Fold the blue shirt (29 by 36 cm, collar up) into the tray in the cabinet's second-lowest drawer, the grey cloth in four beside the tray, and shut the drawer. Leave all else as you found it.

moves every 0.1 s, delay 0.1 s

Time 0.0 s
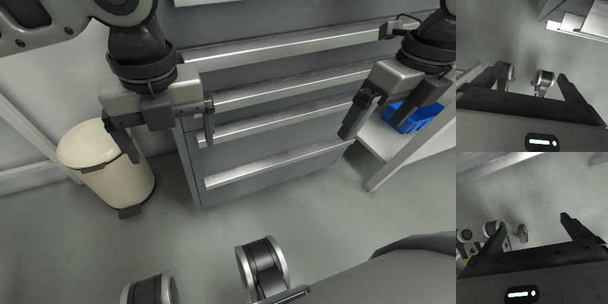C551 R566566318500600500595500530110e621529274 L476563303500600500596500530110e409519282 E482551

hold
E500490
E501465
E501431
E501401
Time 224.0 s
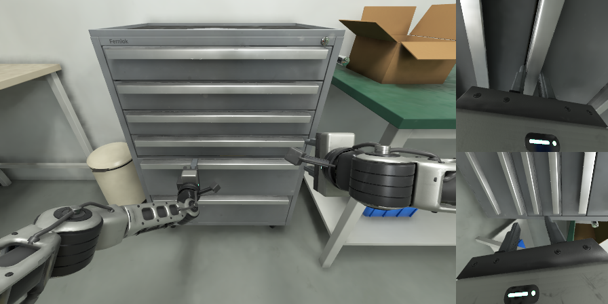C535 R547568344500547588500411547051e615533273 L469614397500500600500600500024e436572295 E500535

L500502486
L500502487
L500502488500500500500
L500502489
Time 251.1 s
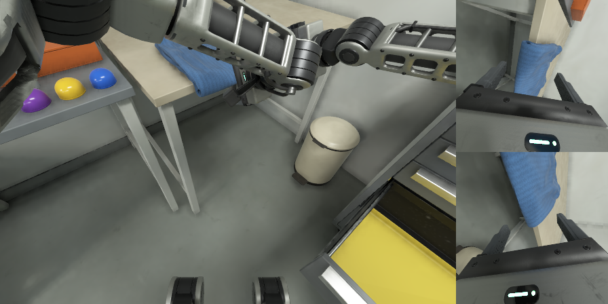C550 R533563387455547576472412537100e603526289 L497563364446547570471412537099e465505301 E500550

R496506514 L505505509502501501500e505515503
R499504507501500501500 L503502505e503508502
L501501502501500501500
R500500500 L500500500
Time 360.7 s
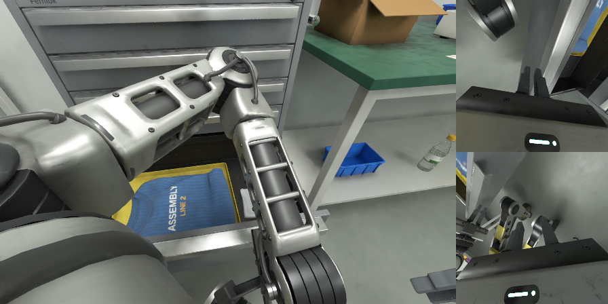C542 R581600272442581504579558480035e617534201 L515610291493589545485455588010e498533330 E540542

L500503500
L500500500e501496500
hold
hold
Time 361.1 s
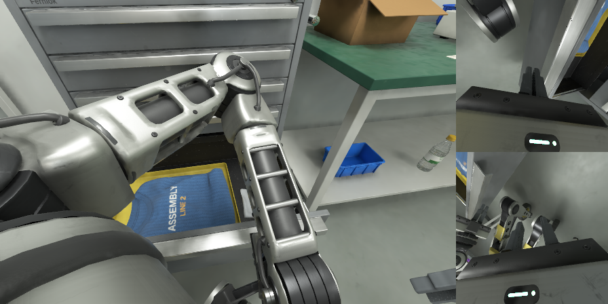C542 R581601272442581504579558480035e617534201 L515612291493589545485454588004e499534329 E540542

hold
L499500503
L499500507501500501500
L498500511502500501500
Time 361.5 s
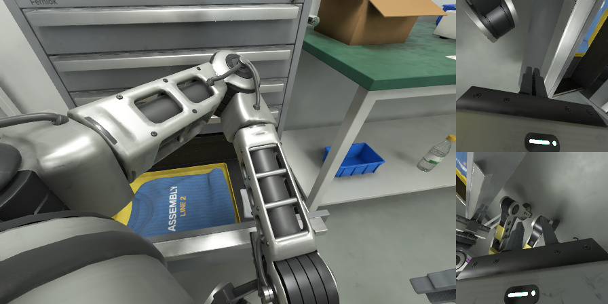C542 R581601272442581504579558480035e617534201 L515612291492589545486454588004e499534329 E540542

L498500513503500501500
L498500514503500500500
L497501518504500500500
L496501522505500501500
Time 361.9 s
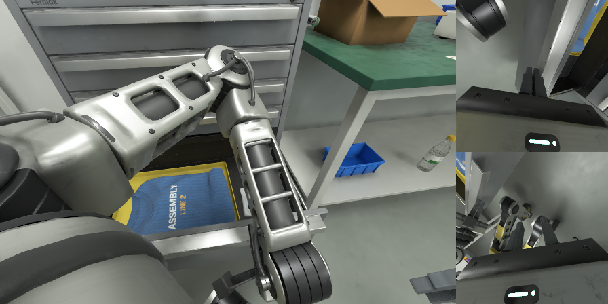C542 R581601272442581504579558480035e616534201 L514612297492587548486451586003e497532330 E540542

L496501523505500501500
L496500525505499501500
L495500526505499501500
L495501527506500501500
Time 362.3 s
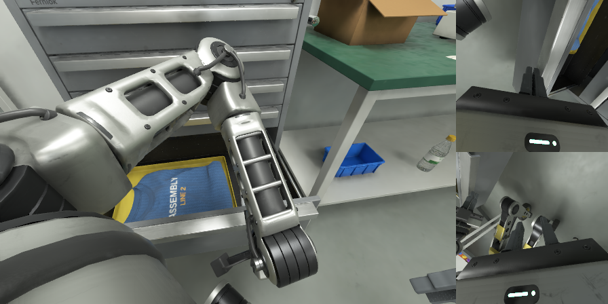C542 R581601272442581504579558480035e616534201 L512612306491584554487445583003e493530333 E540542

L495501528506500501500
L495500528506499501500
L495500528506499501500
L495500527505500501500
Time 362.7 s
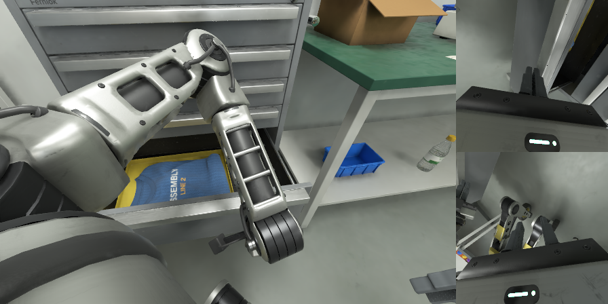C542 R581601272442581504579558480035e616534201 L510613317490579561487439578003e488528335 E540542

L495500527505500501500e486498505
L495500527506499501500e484504506
L495500527506499502500e486503505
L494500527506500502500e487502504
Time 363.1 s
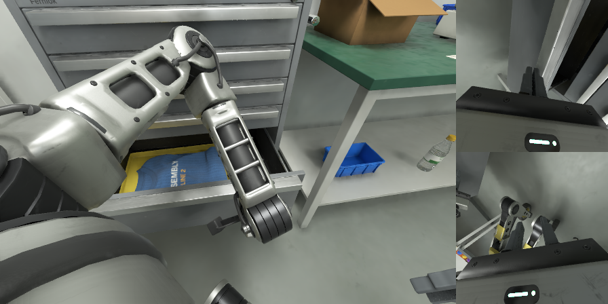C542 R581600272442581504579558480035e617534201 L509613328489574566488433573003e482527338 E540542

L494500527506500501500e485504504
L494500527506499501500e483505505
L494500528506499501500e484505504
L494500527505499501500
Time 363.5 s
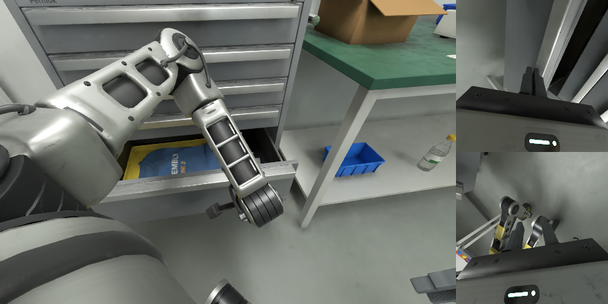C542 R581600272442581504579558480035e616534201 L507612340488568572490427567003e475529339 E540542

L495500527505499501500e486503503
L495500527506500501500e484508503
L494500528506500501500
L494500528506499501500e488505502
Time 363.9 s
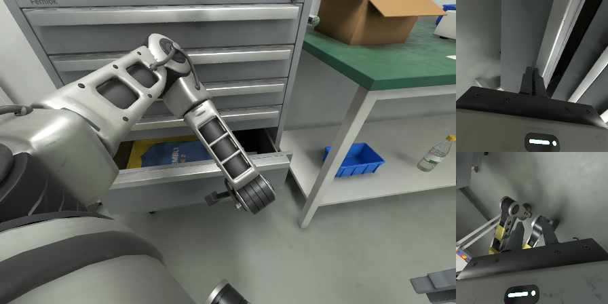C542 R581601272442581504579558480035e617534201 L505613349488563576490423563003e469531341 E540542

Re500501499 L494500527506499501500e487508501
L494500527506499501500e487508501
L494500527505500501500e493503500
L494500528505499501500e495501500
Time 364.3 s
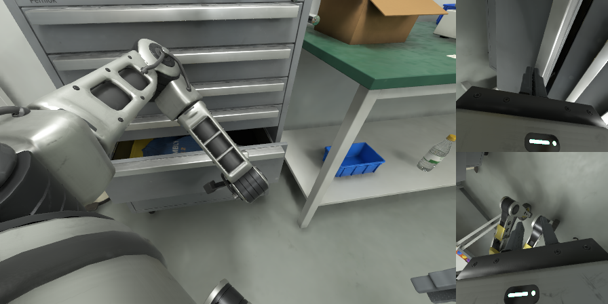C542 R581600272442581504579558480035e617534201 L503612362487556582491417555003e464532341 E540542

L495500527505499501500e493505500
L495500526505499501500e489509500
L495500523
L495500521
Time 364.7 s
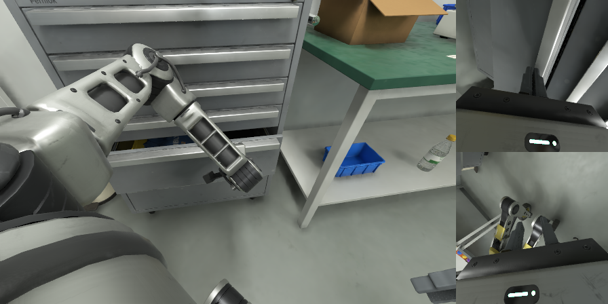C542 R581600272442581504579558480035e617534201 L502613373486550585492414550003e461534342 E540542

L496500519501500500500
L496500517
L497500514
L497500512
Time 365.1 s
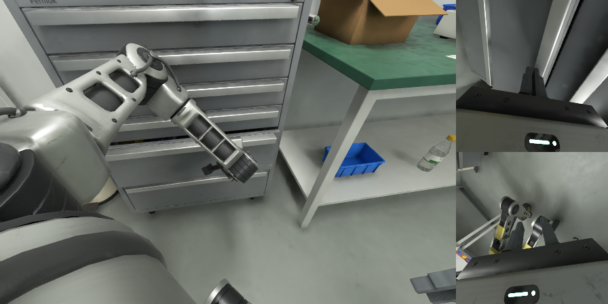C542 R581600272442581504579558480035e616534201 L500613380486550586493413549003e458534342 E540542

L497500510
hold
hold
L501500500
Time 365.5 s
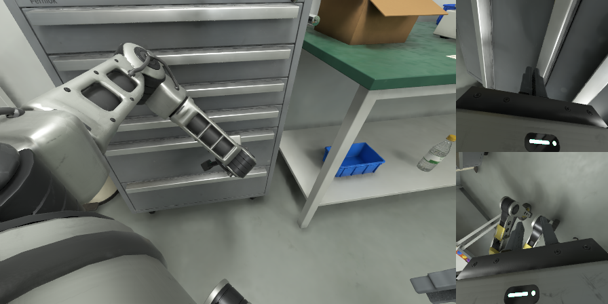C542 R581600272442581504579558480035e617534201 L499613383486550586492413549004e457534342 E540542

hold
hold
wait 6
L501498494499500500506
L502495487498500500517
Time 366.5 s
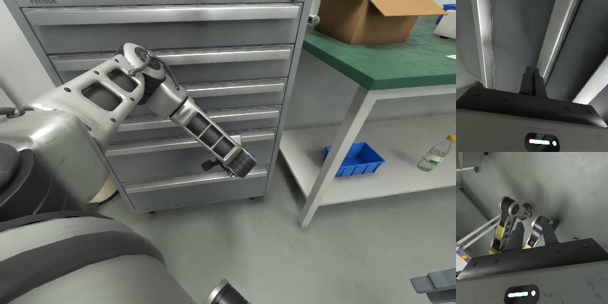C542 R581600272442581504579558480035e617534201 L500613383486550586492413549007e457534342 E540542

L503491480497500500500
L503489476497500499510
L503488473496500499500
L502487472495499499506
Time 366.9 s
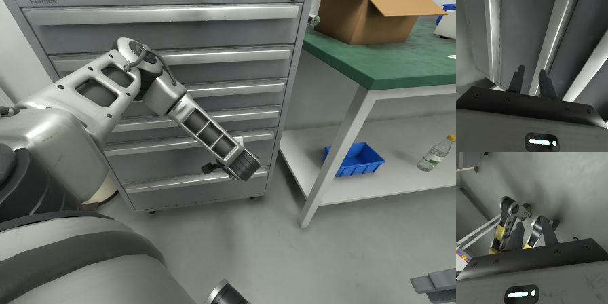C542 R581600272442581504579558480035e616534201 L501609375487553584492415552031e456532342 E540542

L502485472494500499500
L501485472492500499505
L500484473491500499500e493486499
L500483473491500499506
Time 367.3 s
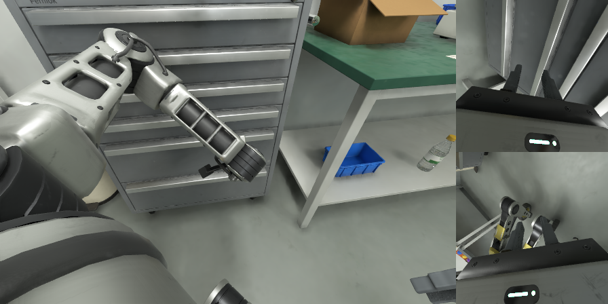C542 R581600272442581504579558480035e617534201 L501602361487562577490422562042e453529341 E540542

L500483473492500499500
L500483474492499499505
L500482474491499498500
L500483473491500498505
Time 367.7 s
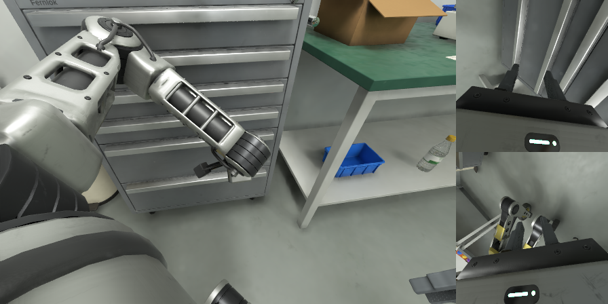C542 R581601272442581504579558480035e616534201 L501595350488572569489430571053e450524341 E540542

L500484474492500499500
L500485475492500499500
L500487480494500499500
L500491486496500500500
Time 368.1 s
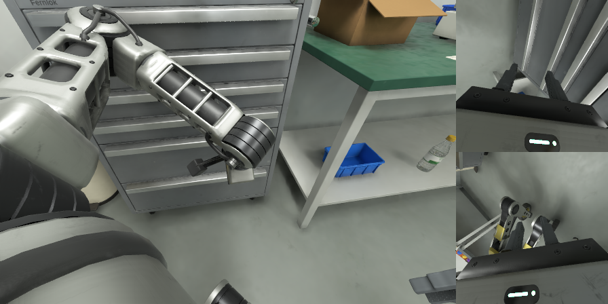C542 R581601272442581504579558480035e616534201 L501588338490580559487440579058e448521340 E540542

L500495493497500500500
L500498498499500500503
L500500500
hold
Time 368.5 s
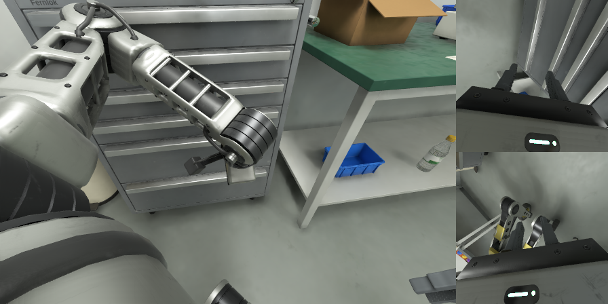C542 R581601272442581504579558480035e616534201 L501586336490582557487442581061e447519340 E540542

hold
hold
hold
hold
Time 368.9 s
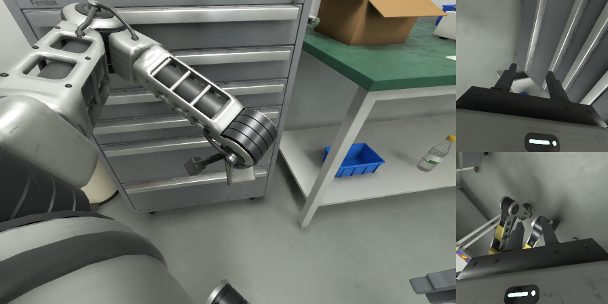C542 R581601272442581504579558480035e616534201 L501586336490582557487442581061e448519340 E540542

hold
hold
hold
hold
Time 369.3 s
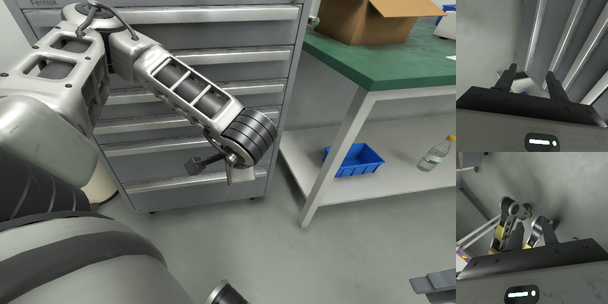C542 R581601272442581504579558480035e616534201 L501586336490582557487442581061e448519340 E540542

done
